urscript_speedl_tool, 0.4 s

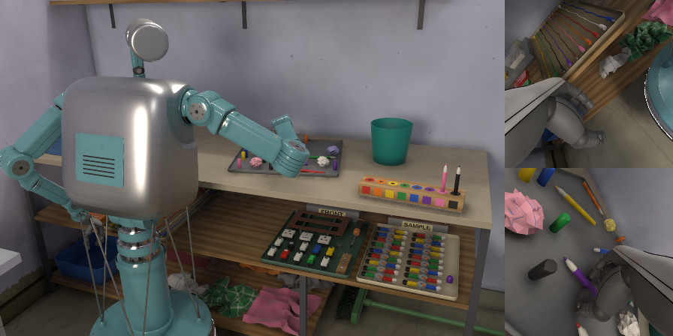R 125 694 1701, 20 98 -3, 13 0 99, 12, tips 17 28 106, 18 66 108, 6 44 74. L -676 978 1634, -10 97 -24, -39 -26 -89, 46, tips 15 -16 124, 21 -77 125, 4 -77 125. Base. Camera 1456, -1 38 93, 100 4 0

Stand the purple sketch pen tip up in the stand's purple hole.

speedl(in_tool([0.000, 0.000, 0.000, 0.00, 0.00, 0.00]), a=5) # right
rq_move(247) # right
set_thumb([0.000, 0.010, 0.000]) # right
set_index([0.003, -0.016, 0.000]) # right
set_middle([0.000, 0.000, 0.000]) # right
speedl(in_tool([0.000, 0.000, 0.000, 0.00, 0.00, 0.00]), a=5) # left
rq_move(132) # left
set_thumb([0.000, 0.000, 0.000]) # left
set_index([0.000, 0.000, 0.000]) # left
set_middle([0.000, 0.000, 0.000]) # left
set_base([0.000, 0.000, 0.000])
